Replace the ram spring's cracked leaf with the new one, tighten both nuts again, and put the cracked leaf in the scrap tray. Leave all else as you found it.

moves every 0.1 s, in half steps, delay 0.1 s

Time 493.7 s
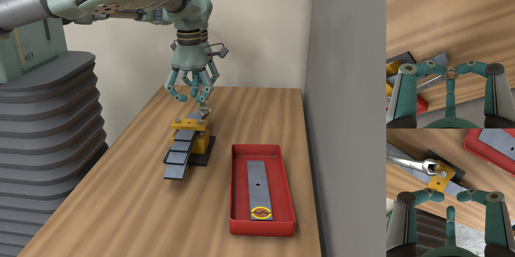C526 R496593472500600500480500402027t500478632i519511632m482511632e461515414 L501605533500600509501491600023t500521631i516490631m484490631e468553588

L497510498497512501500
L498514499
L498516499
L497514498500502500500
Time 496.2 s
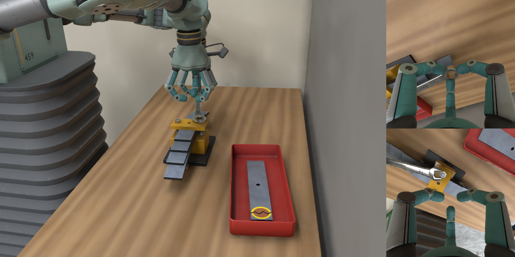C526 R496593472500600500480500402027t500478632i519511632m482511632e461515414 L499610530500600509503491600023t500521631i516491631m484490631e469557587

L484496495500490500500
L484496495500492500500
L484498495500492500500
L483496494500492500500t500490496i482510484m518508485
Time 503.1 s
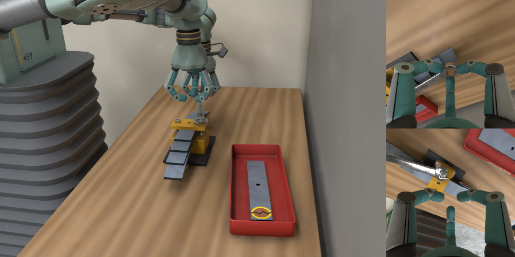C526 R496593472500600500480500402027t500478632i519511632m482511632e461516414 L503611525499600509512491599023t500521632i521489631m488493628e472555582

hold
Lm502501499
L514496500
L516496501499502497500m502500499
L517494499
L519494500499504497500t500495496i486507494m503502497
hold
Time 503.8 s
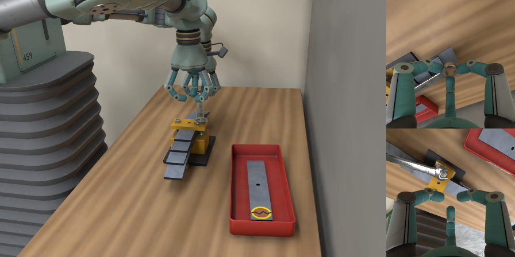C526 R496593472500600500480500402027t500478632i519511632m482511632e461516414 L503611525499600508513492599023t500520632i521489631m489493628e472555582

Lm502502498
Lt500497498i483508491
Lt500498499i482507490
hold
Lm499500501
hold
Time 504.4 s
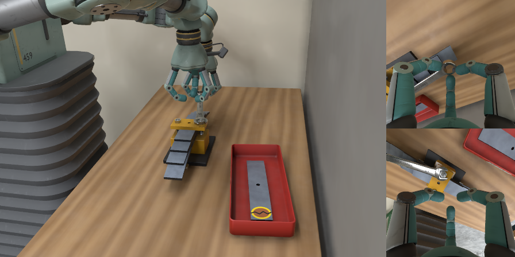C526 R496593472500600500480500402027t500478632i519511632m482511632e461516414 L504611525499600508515492599022t500519630i524488634m491495627e472554582

hold
L513498502t500499500
L514498500502502497500i482506489
L517498499
L519496500
L519496500499502497500i481506489
L516496501t500497498i482508491
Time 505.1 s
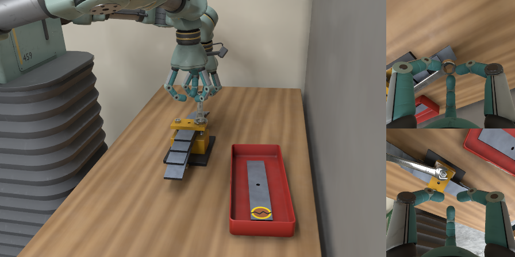C526 R496593472500600500480500402027t500478632i519511632m482511632e461516414 L505611525500600509516491598023t500519630i526488634m490495627e472554582

Li481508490m501500499
Li480508490
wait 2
R502502501500494500500t500505500i496498500m504498500 L511496502501496496500
R504508505500488500500 L509496501
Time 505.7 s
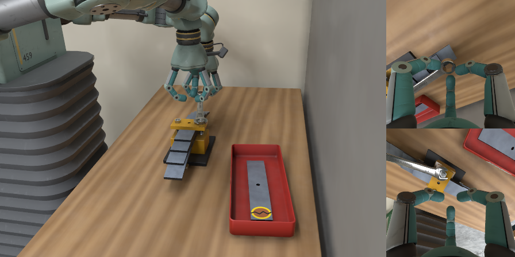C526 R496593472500600500480500402027t500478632i519511632m482511632e461516414 L505611525500600508517492598023t500518630i527488634m491495626e472554582

R508516510500480500500t500505500i496498500m504498500 L506496502501494498500
R510522514500474500500t500501499i498499499m502498499 L506498502
R512526518500470500500t500504497i493496496m506496496 L506496502501496498500
R513528520501466498500t500500499i498499499m501499499
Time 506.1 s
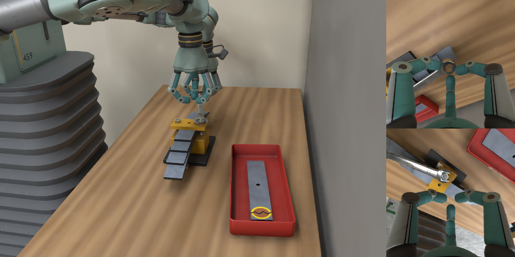C526 R497596474500600500490500401017t500484632i515509632m486508632e462517417 L505611525499600509515491599022t500518630i526488634m491495626e472554582

R515528521501462498500t500502499i495497498m504498498 L507496500
R516528520501462498500t500498502i501501502m499501502
R512534518500468500500t500499502i502501502m498501502 Li481508490
R510536514500474500500i503502502
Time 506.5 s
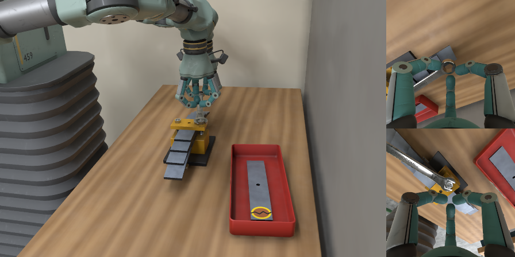C526 R500601478500600500512500401011t500485631i511506630m489506630e463522421 L505611525500600509514491599022t500518630i526488634m491495626e472554582

R505536508500484500500
R501534503m499501501
R500524500
R499516497
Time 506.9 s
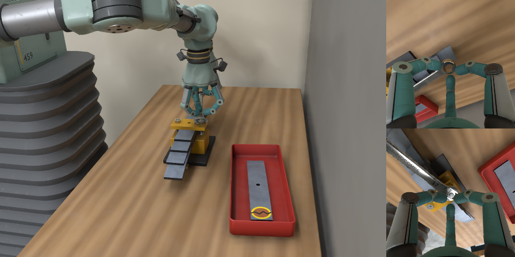C526 R502608480500600500524500403015t500484633i513508632m487508632e464526425 L505611525499600509514491599022t500518630i526488634m491495626e472554582

R499506497
Li482508490
hold
hold
R498500499
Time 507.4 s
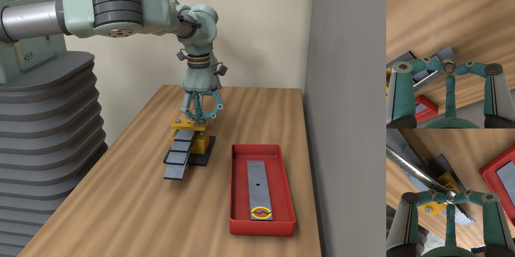C526 R502610480500600500524500403016t500484633i514508632m487508633e464528425 L505611525500600509514491599022t500518630i526488634m491495626e472554582

R498504499
R498506499
R498508499
R498508499
R498508499
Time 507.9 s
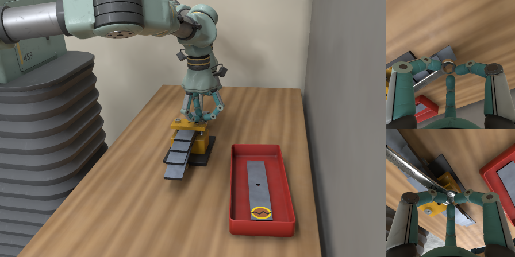C526 R502611480500600500524500403016t500484633i514508632m487508633e464529425 L505611525500600509514491599022t500518630i526488634m491495626e472554582

R498508499
R499510497 Li482509490
R499498497 L498498499500500500500
Rt500499502
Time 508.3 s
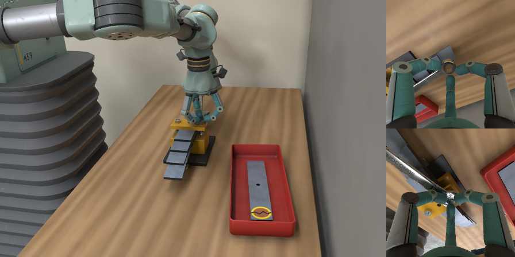C526 R502612480500600500524500403015t500485631i514508632m487508632e464529425 L505611525500600509514491599022t500518630i526488634m491495626e472554582

hold
Li484508491
Rt500499502
hold
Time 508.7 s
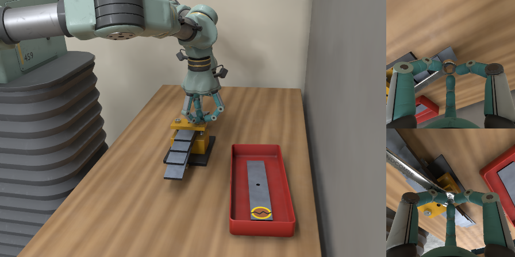C526 R502612480500600500524500403015t500484632i514508632m487508633e464529425 L504611525499600509515491599022t500519630i524489634m491495626e472554582

hold
R497502498 Li485509492m499500501
R497504498
R497506498
Rt500498502
L506496499i487509492m499499500
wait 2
R498506496502500501500
R498508496508500503500t500497503
R496510495514500504500 Lt500496497i487509492
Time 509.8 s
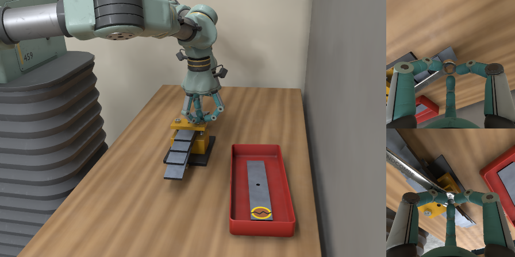C526 R502612480500600501524501403015t500485632i514508632m487508633e464529425 L504611525499600509514491599023t500519630i524489634m490494627e472554582

R496510495517500504500 Lm501500500
R496510495517500504500t500497503
Rt500497503m499500501 Li487510492
R497508498505500503500t500497503
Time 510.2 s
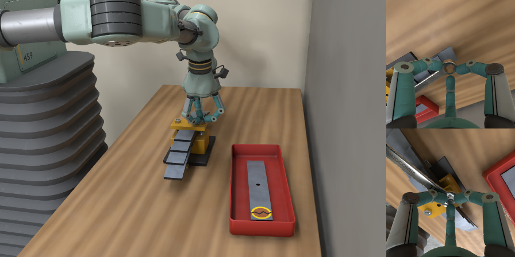C526 R502612480498600510524510403015t500484632i513507632m487507632e464532419 L504611525499600509514491599023t500520630i524489634m490494627e472554582

hold
Ri501501501m498501502 Lt500495497
Ri501501502
Ri501502502
Rm498502503
Lt500497498i491507495
L503498499t500499500i498502499
Rt500497502i501502502m497502503 L502500501501498498500t500501500i501500500m499499500
